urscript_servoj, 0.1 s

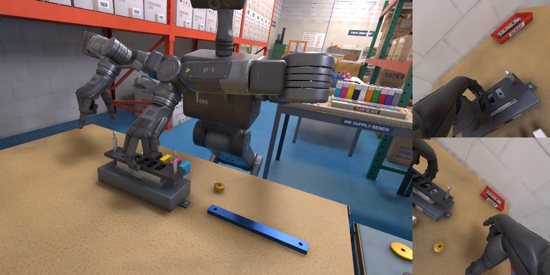R joints 137 71 -115 139 70 -75 71, 414 -250 911, 0 0 -100, 100 -1 0, 71, tips 15 -12 123, 15 106 124, 6 43 75, -10 40 66, -21 39 59. L joints 113 18 -97 112 62 -85 96, 486 -11 880, 1 1 -100, -100 1 -1, 44, tips 15 -18 124, 24 -77 125, 7 -77 125, -10 -43 56, -22 -41 51. Torso joints 174. Base. Camera 884 333 1161, -84 -38 -38, -44 89 9
servoj([2.3870, 1.2470, -2.0017, 2.4306, 1.2239, -1.3024, 1.2442]) # right
rq_move(65) # right
set_thumb([0.015, -0.012, 0.123]) # right
set_index([0.015, 0.106, 0.124]) # right
set_middle([0.006, 0.043, 0.075]) # right
set_ring([-0.010, 0.040, 0.066]) # right
set_little([-0.021, 0.039, 0.059]) # right
servoj([1.9690, 0.3156, -1.7013, 1.9507, 1.0891, -1.4853, 1.6687]) # left
rq_move(139) # left
set_thumb([0.015, -0.018, 0.124]) # left
set_index([0.024, -0.077, 0.125]) # left
set_middle([0.007, -0.077, 0.125]) # left
set_ring([-0.010, -0.043, 0.056]) # left
set_little([-0.022, -0.041, 0.051]) # left
set_torso([0.174])
set_base([0.000, 0.000, 0.0000])

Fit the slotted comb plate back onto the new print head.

rq_move(88) # right
set_thumb([0.015, -0.002, 0.125]) # right
set_index([0.015, 0.096, 0.126]) # right
set_ring([-0.010, 0.041, 0.066]) # right
set_little([-0.021, 0.038, 0.059]) # right
servoj([1.9681, 0.3154, -1.7021, 1.9504, 1.0885, -1.4848, 1.6688]) # left
rq_move(178) # left
set_thumb([0.016, -0.039, 0.119]) # left
set_index([0.023, -0.065, 0.123]) # left
set_middle([0.007, -0.067, 0.123]) # left
set_ring([-0.011, -0.043, 0.056]) # left
set_little([-0.021, -0.041, 0.051]) # left
